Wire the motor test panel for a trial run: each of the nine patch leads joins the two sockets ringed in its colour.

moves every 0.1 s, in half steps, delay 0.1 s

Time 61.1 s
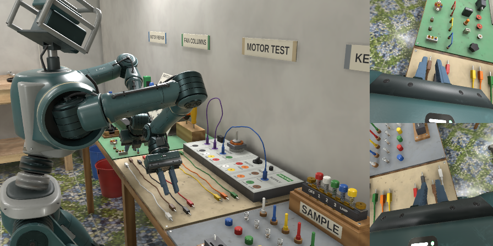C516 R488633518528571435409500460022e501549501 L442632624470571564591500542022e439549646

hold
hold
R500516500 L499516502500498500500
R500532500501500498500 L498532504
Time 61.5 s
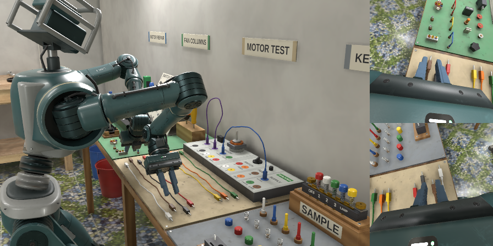C516 R488634518529571435409500459022e502550502 L442633624470571564591500542022e440551646

R500538500 L498538504500498500500
R502534501 L499534502
R500528500 L500528500
R500522500 L500522500e506512492
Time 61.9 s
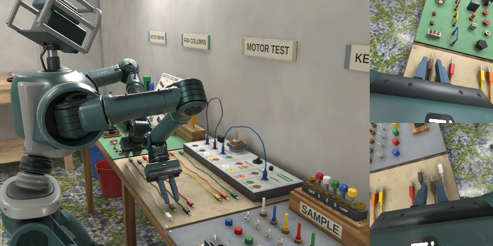C516 R488642518529571435409500459022e502556504 L441641624469571564590500543022e441556645

R500518500 L500516500e506506492
R500512500 L500510500
L500506500
L500504500
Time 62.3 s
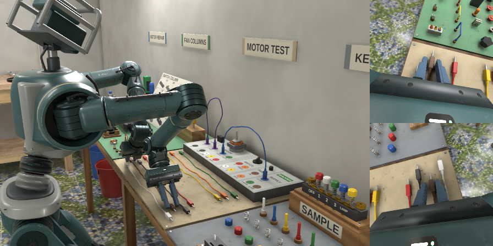C516 R488645518529571435409500459022e502558505 L441644624469571564590500543022e442557644

hold
hold
R499504502502502501478 L500502500500500500478
hold
R499504502502500501500
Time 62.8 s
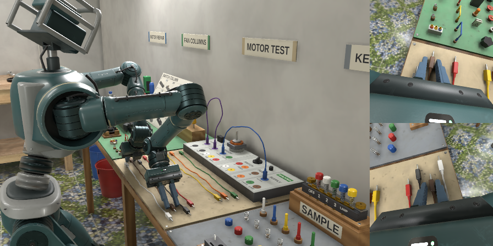C516 R488645518529570435408500460021e502558505 L441644624469570564590500544017e443557644

hold
hold
hold
R504490502503500499500 L502490501498500499500
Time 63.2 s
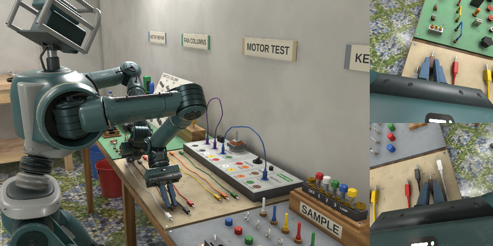C516 R487645518528571435408500460011e502558505 L441644624469570564590500544011e443557644

R504466500505502498500 L504464497497498496500
R504444500514510494500 L507444495492494489500
R510440503526520489500 L514440494483490480500
R521444507534528487500e494448426 L525444495476486473500
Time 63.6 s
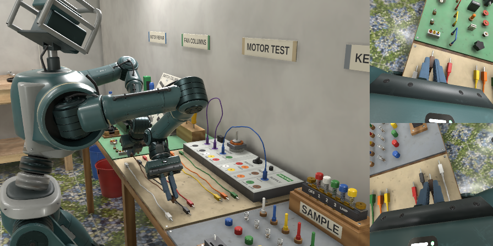C516 R489635519527577442406509468011e502549496 L443634623473577558588495547011e436549649

R533452511540532485500e489454417 L538452497473482470500
R542460515544532485500 L552460496472482467500
R551468520544532485500 L563468493472482467500
R559476522542532484500 L575476487472482467500
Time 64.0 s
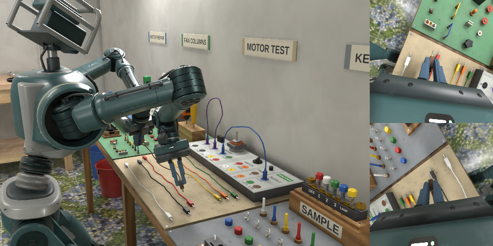C516 R496626521525588460403524493011e500543482 L452625622486591539580487559011e425544657

R565484523542532484500 L583484485472484467500e475500516
R569488523543532482500 L587490481473484465500e489506508
R571494524543532482500 L592496476473482465500e496516507
R573500525543532482500 L601500472470482466500e508522502
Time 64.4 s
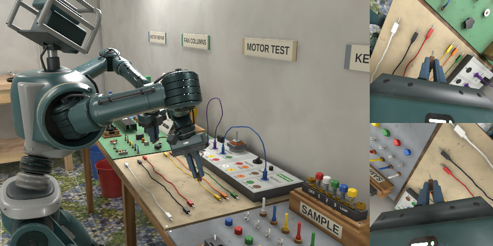C516 R511623526529594483410533527011e497543467 L470622618506598518567482572011e420544661

R576500527542532484500 L613502471470484466500e517526498
R576500527542532484500 L622502467473484465500e532528487
R572500522540530485500 L625502456476484469500e547528475
R565500519537526486500 L623500443477486472500e558526463
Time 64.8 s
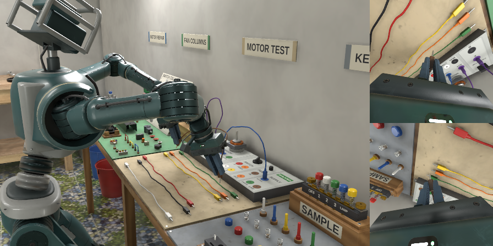C516 R528623532540592505424529558011e495548459 L496622612529596500552484584011e424549660

R558500515534524487500 L619500434478488473500
R551500511532524487500 L614502427480488474500
R544500507529522488500 L607502421479488475500
R538500505529522488500 L602502414479488475500e559532436
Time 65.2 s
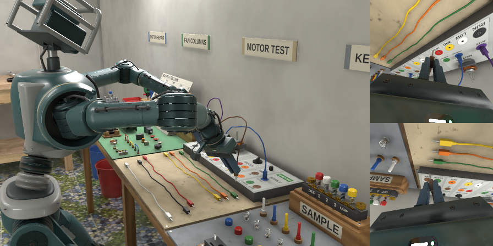C516 R540623535551584519440519578011e494553456 L522622597548587489540490591011e437556650

R530500503531522489500 L595502410481488476500e555530430
R526502502529520488500 L587502413483490477500e549532429
R526504502524518490500e498512492 L580504422483492480500e543534428
R527506505517512493500e502512501 L572508436490494485500
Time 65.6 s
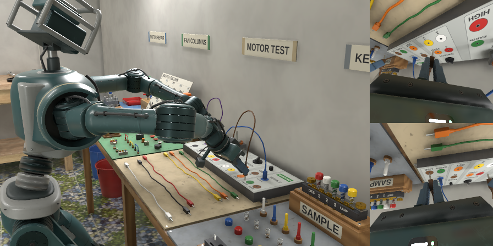C516 R547623536561574527455505589011e493558452 L542622579563575482531497595011e449563635

R529508509511508497500 L567512450494496490500
R528512508505504498500 L558514463
R527512510 L549514476498498499500
R523512508 L537512486
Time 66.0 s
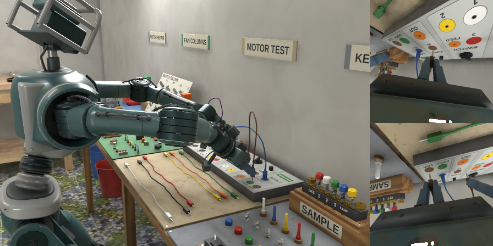C516 R553625537565571529459500591011e494561454 L557624570568571480528500596011e456570619

R517510507 L523512492
R511506506 L514508496
R505504503
L503502499
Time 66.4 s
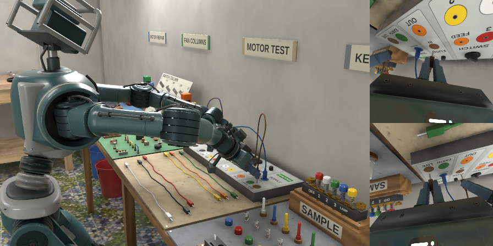C516 R557627539565570529459500591011e496562457 L561626568568571480528500596011e457574610

R500500500
hold
hold
hold
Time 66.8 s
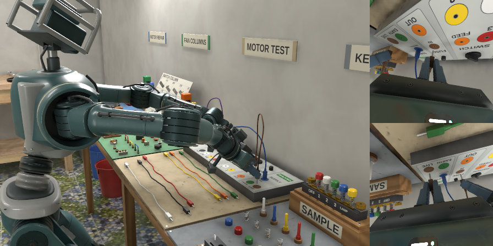C516 R557627539565570529459500591011e496562457 L562627568568571480528500596011e457574609

hold
R500506500 L499506502
R500510500 L499510502
R500512500 L499514502
R500512500 L500514500
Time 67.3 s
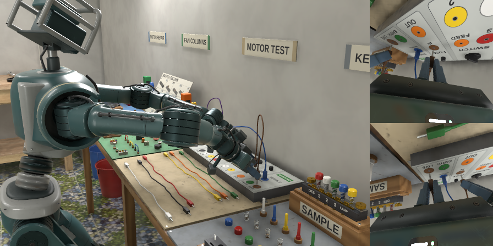C516 R557629539565570529459500591011e496563457 L561628568568571480528500596011e457575610

R500512500 L500512500
R500514500 L500512500
R500518500 L500518500
R502526501 L500526500
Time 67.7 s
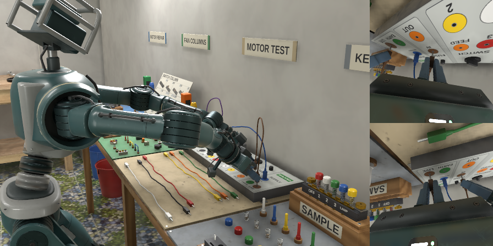C516 R557631539565570529459500591011e496564457 L561630568568571480528500596011e457576609

R500532500e504506509 L500530500
R500536500e505510512 L500532500
R502538501 L500536500
R502542501 L500540500
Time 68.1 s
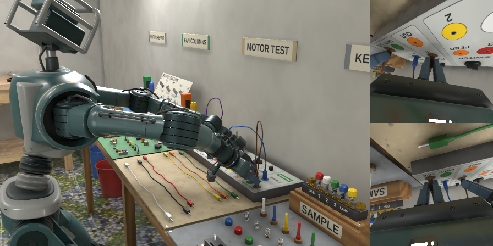C516 R557634539566569529460500591011e497565458 L561633568569569480528500596011e457579608

R502536501
R502534501
R502524501 L500522500
R502512501 L500512500e503492495
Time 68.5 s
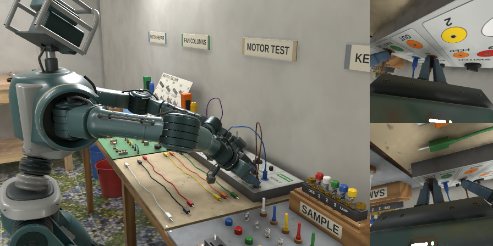C516 R557635539567568529460500592011e497566458 L561634568570569480528500596011e457580608

R502504501 L500504500
R502498501 L500496500
R500496500 L500496500502500501500
hold
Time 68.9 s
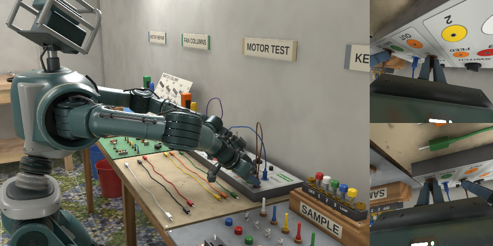C516 R557635539565570529459500591011e497565459 L562634568568571480528500596011e457578608

hold
hold
hold
R500496500500500500511 L498496499500500500511
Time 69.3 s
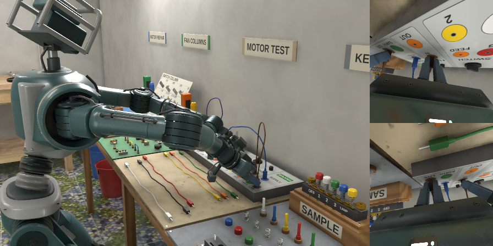C516 R557635539565571529459500591011e497565458 L562634568568571480528500596011e457578608

R500498500 L498498499
hold
R496504498 L497502501
R487490495 L486490501
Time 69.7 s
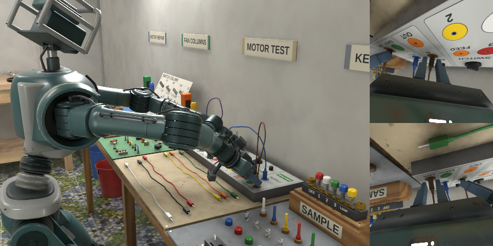C516 R557634539565570529459500591022e497565458 L561634568568571480528500596022e457578608

R476474490 L468474505
R466464487495496502500 L442466515504502505500
R460468486486490506500 L426470524510506512500
R465480488474480511500 L421482537518512521500e481450562
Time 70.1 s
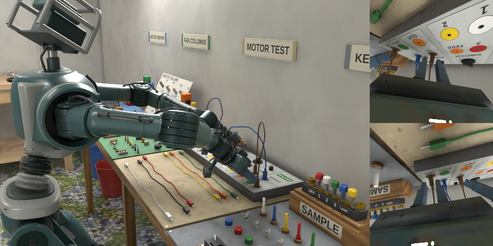C516 R552629537564571529458501591022e495563455 L554629569567572481529499596022e456572618

R474492493462472516500e501480503 L420494553525516529500e481452549
R479498498459470517500e512460533 L417500567528518533500e477458547
R478500502459470517500 L413502578530520534500
R481498501458470516500 L412502589530520534500
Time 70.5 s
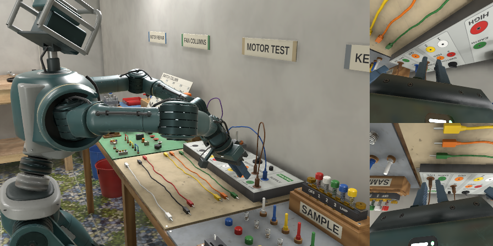C516 R545627535551584520441517579022e495556457 L537626580551585488540489591022e451562631

R479502500458470519500 L414502595530518534500
R481502501459470517500 L417502601528518533500e466468543
R485500503460470515500 L420500605528518533500
R488500505459470517500 L428500609528518533500
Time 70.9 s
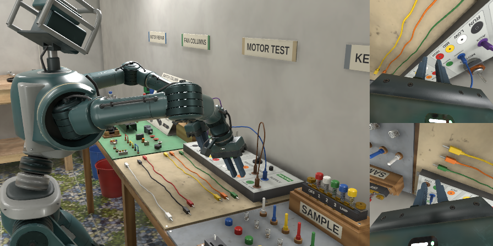C516 R541627535537593502422530555022e498549467 L518626601528596502556482581022e443555642

R492500507459470517500 L436502611530518534500
R494502508459470517500 L445502609530518534500e483486516
R496502507459470517500 L449502604530518534500e489486508
R497504505459470517500 L459502594530518534500e498492499
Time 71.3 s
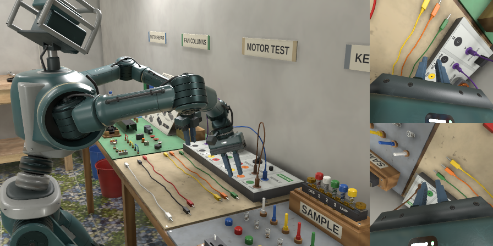C516 R539627537525594477407530522022e502547485 L502626628504597523573481566022e437551649

R497506505459470517500 L465506579530518534500e507496490
R500508504460470515500 L474508558529518531500
R500510504461472513500 L482508543528518528500
R499510502466474513500 L490510524524516527500
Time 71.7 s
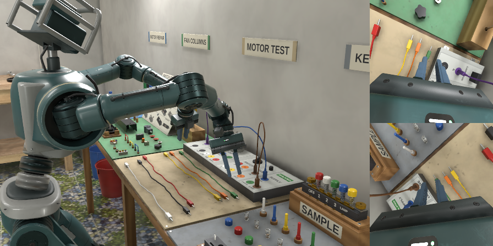C516 R539628538522586454402520492022e502550501 L495627643486588545585487552022e440551646

R500510500468476513500 L497510510521512525500
R500510500474480511500 L499508502519512519500
R500510500477484508500 L500510500516510517500
R500510500481486506500 L500510500513508514500
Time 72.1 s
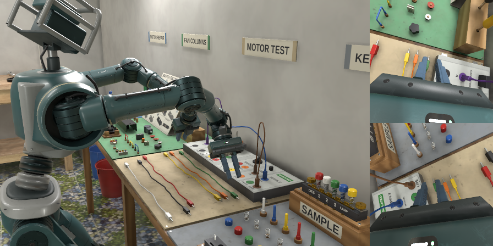C516 R539630538523577441404508474022e501554508 L494629646478578558591494542022e445553640

R500512500486490506500 L500510500512506511500
R500514500491494504500e495510518 L500512500507504508500
R500514500496496500500e496504512 L501514498503502504500
L500510500
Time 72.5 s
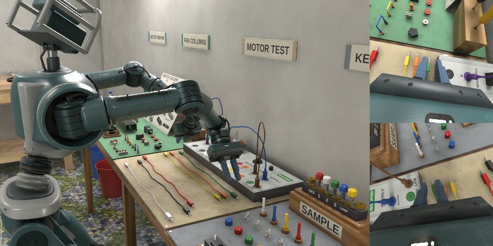C516 R539633538524571434406500466022e500557514 L494631646474571565593500538022e448557635

R500502500500500500500
hold
hold
R500516500500496500500e502512496 L499516497500498500500
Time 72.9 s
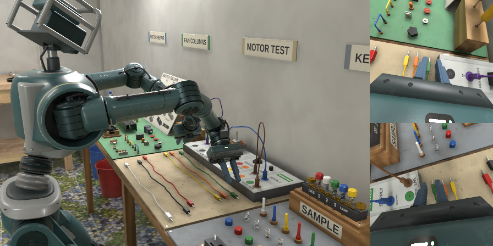C516 R539634538525571434406500465022e500557514 L494633646474571566593500537022e449558635

R500532500500492500500e505528491 L498530495
R501538498e504532493 L500536496500498500500
R501534498 L502534496
R500530500 L499532497e503530499
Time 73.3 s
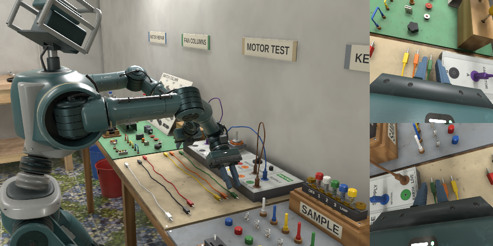C516 R539639538527571435408500461022e500562513 L494638645473571565592500539022e450561633

R499524502e499510502 L498526499e498530504
R502518501 L499518502
R502512501 L499512502
R500506500
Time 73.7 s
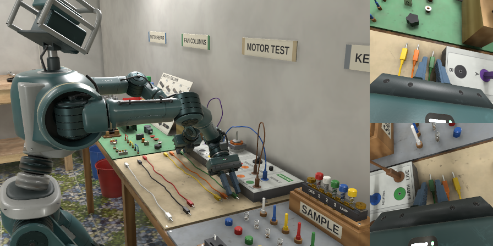C516 R539645538527571435408500461022e500566515 L494644645473571565592500539022e450567633

hold
hold
R500502500502500501478 L501502498499500502478
hold
hold
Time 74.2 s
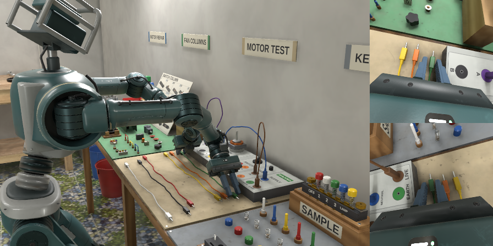C516 R539645538527571435408500462013e500566515 L494644645472570565592500539017e450567633

L500502500
hold
hold
R500490500 L500490500498500499500
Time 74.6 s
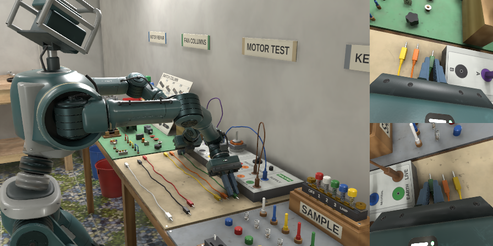C516 R539645538527571435408500462011e500566515 L494644645472570565592500539011e450567633

R500466500503502499500 L501466498497498496500
R500446500512508495500 L502444496494494490500
R500440500525518491500 L502440492486486479500
R500444500534528487500 L503446490479480471500
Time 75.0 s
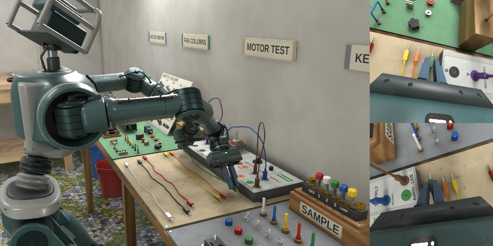C516 R539637538526574439406505466011e501561511 L494636644475575562591496542011e448562636

R500452500540532485500 L507452488474480468500
R500460500541532486500 L509460482473480465500e461466543
R499468502542530484500 L510466476475478466500
R499476502542530484500e498476436 L512474468475478466500
